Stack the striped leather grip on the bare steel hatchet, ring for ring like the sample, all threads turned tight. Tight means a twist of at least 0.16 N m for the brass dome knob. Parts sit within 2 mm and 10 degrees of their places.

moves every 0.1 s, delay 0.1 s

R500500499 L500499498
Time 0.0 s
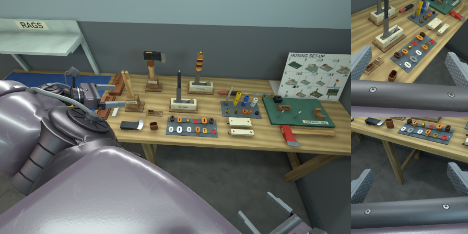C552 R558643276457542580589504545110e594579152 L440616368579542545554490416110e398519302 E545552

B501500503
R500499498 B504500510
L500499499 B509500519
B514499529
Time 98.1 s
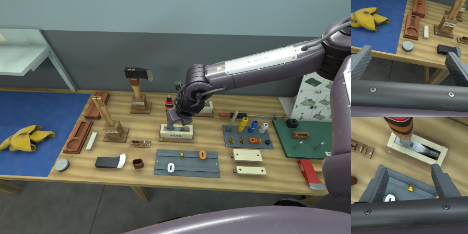C552 R500638354483592536589499545063e578539319 L354616256504542591599489501110e387519185 E487552

R518522489500482500500e525517490
R518522489500481500500e526520488
R517521490500481500500e525522487
R518522489500482500500e522520488
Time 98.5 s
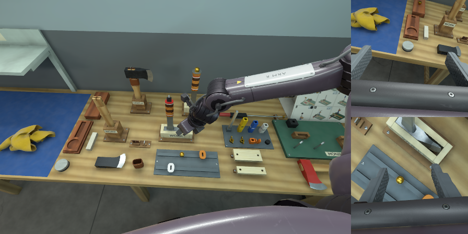C552 R506647350474592531576500565063e590546315 L354616257504542591599489501110e387519185 E487552

R518522489500482501500e519517486 Le500501500
R518522489500481501500e517514487
R518521489500481500500e512511490 L501499499
R518522489500482500500e511513490
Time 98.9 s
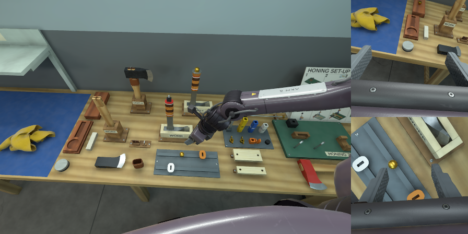C552 R515658345465591521551500586063e599554309 L354616257504542591599489501110e387519185 E487552

R518522489500482500500
R518522489501482500500
R517521489501483500500e504509495
R516519490500484500500e503509496
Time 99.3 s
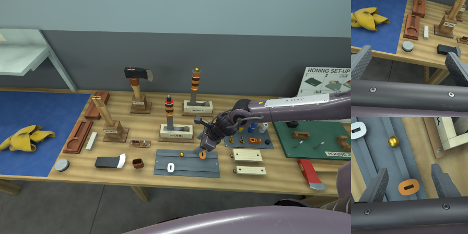C552 R522668340461591511526500597063e602558305 L354616257504542591599489501110e387519185 E487552

R514515491500487500500e500506499
R510511494500491500500
R506506496500495500500
hold
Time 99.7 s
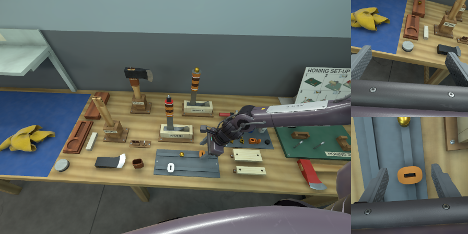C552 R528676337460591503506500600063e603561304 L354616257503542591599489501110e387519185 E487552

R501500499
R501500500500500500500
hold
hold
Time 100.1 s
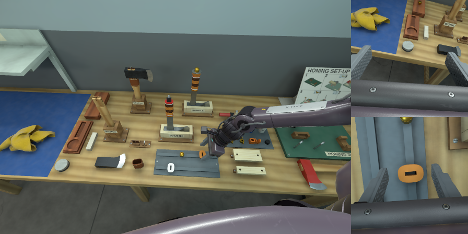C552 R528676337460591502504500600063e603561304 L354616257503542591599489501110e387519185 E487552

R500506499
R500513500500500501500
R501515500
R501513499
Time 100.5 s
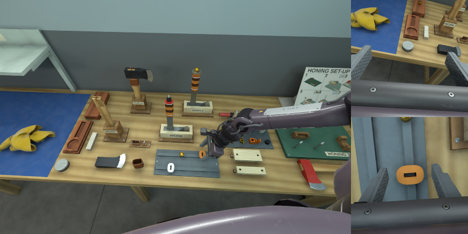C552 R528680337459591502504500600063e601563305 L354616257503542591599489501110e387519185 E487552

R501511499
R501510499
hold
R501501500
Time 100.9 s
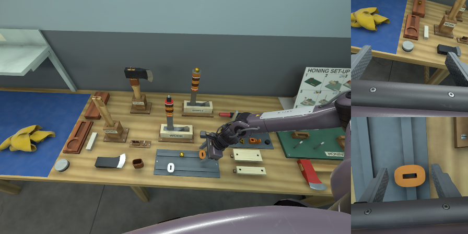C552 R528685337459591502504500600063e599566306 L354616257503542591599489501110e387519185 E487552

hold
R501500499500500500476
hold
hold
hold
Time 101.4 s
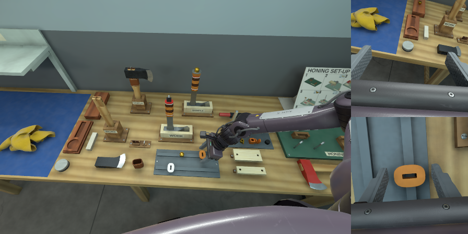C552 R528685337459591502504500600063e599566306 L354616257503542591599489501110e387519185 E487552

hold
hold
hold
hold
R500493500
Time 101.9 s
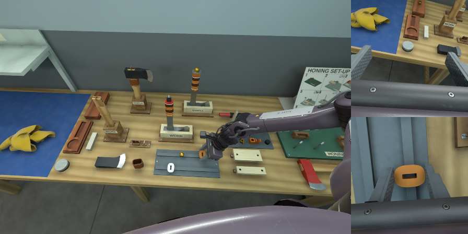C552 R528685337459591502504500600044e599566306 L354616257503542591599489501110e387519185 E487552

R500482500500501500500
R497473502500504500500
R492468505500510500500
R488466508500514500500
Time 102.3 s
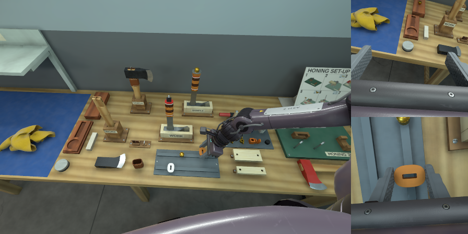C552 R527677338459591504509500600044e602563305 L354616257503542591599489501110e387519185 E487552

R486465509500517500500
R484463510500519500500
R484463510500519500500
R484463510500519500500e497489505
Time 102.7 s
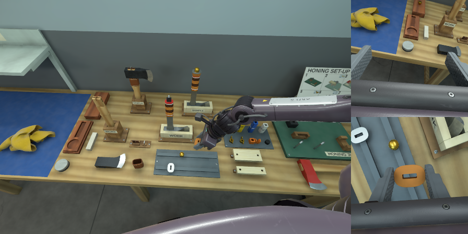C552 R520661342462591514535500594044e604559303 L354616257503542591599489501110e387519185 E487552

R484463510500519500500e493489508
R485463509500519500500e491487510
R485463509500519500500
R485464510500519500500
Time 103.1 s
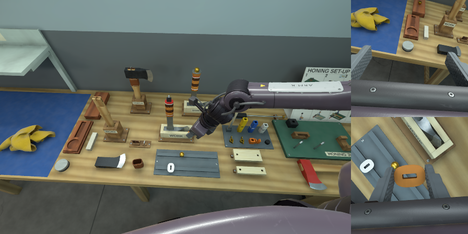C552 R513644347468591525561500579044e602554306 L354616257504542591599489501110e387519185 E487552

R485464509500519500500
R485463509500519500500
R486463509500519500500
R486464509500519500500
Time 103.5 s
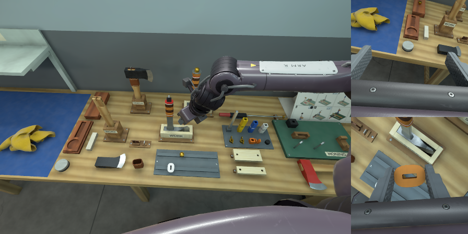C552 R506628351476591533581500558044e595548312 L354616257503542591599489501110e387519185 E487552

R486464509500519500500
R486466510500519500500e466475513
R485471513500519500500e464468510
R486478518500519500500e461468507
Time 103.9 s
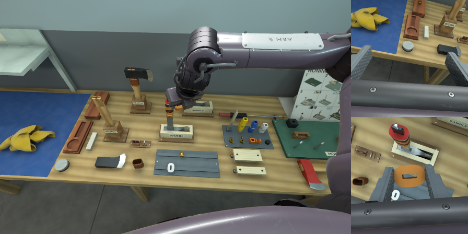C552 R499613356487591539595500533044e582539318 L354616256503542591599489501110e387519185 E487552

R486487524500519500500e460470504
R487494527500518500500e459477503
R488498527501516500500e461485502
R492504521501511501500e470495502
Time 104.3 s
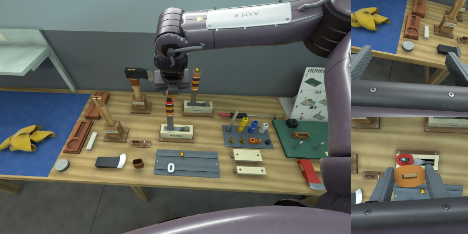C552 R493608367498591541600500505044e565527320 L354616257503542591599489501110e387519185 E487552

R496509512500506501500
R499509505500503500500
hold
hold
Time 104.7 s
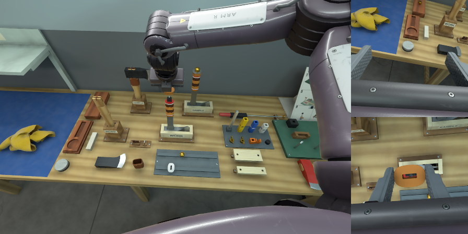C552 R490611372502591541600500496044e556526321 L354616256503542591599489501110e388519185 E487552

hold
hold
R502503498500500501500
R502508498
R502510498
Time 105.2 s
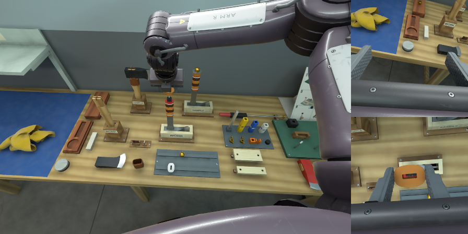C552 R490612372502591541600500496044e556526321 L354616256504542591599489501110e388519185 E487552

R501511498
R501511499
R501512499
R502513499
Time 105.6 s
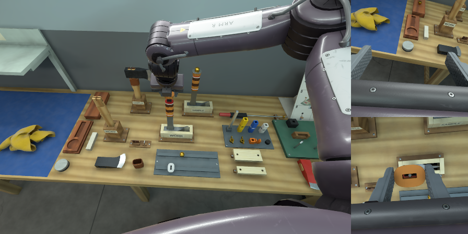C552 R490617371501591541600500496044e556529322 L354616256503542591599489501110e387519185 E487552

R502512499
R501506499
hold
hold
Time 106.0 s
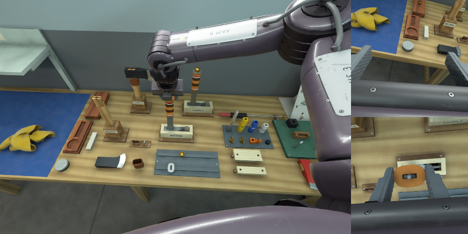C552 R490622371501591541600500496044e555531322 L354616256503542591599489501110e388519185 E487552

R502499499
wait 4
R502499499
hold
hold
R502500499500500500513
hold
hold
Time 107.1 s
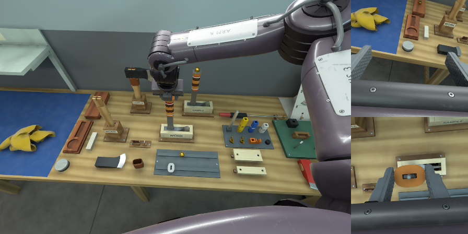C552 R491622371501591541600500496044e556531322 L354616256504542591599489501110e388519185 E487552

hold
hold
hold
R500498494500499500500
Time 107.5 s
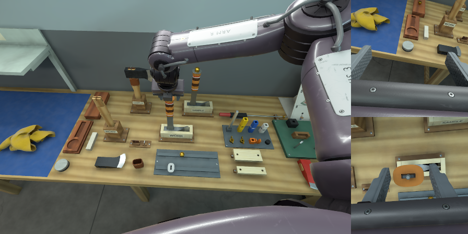C552 R491622371501591541600500496057e556532322 L354616256503542591599489501110e388519185 E487552

R500497485500497500500
R500498476501493500500
R500502469500489500500
R500509470500486500506
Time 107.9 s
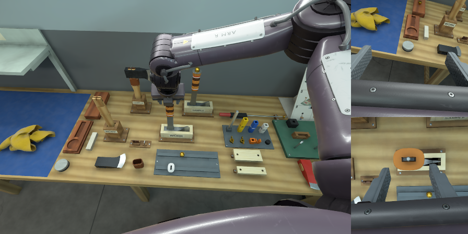C552 R490621364498591541600500504057e558531322 L354616256504542591599489501110e388519185 E487552

R500517477500483500500
R500523482500482500500e510508501
R501524484500482500500e511506500
R501524483500482500500
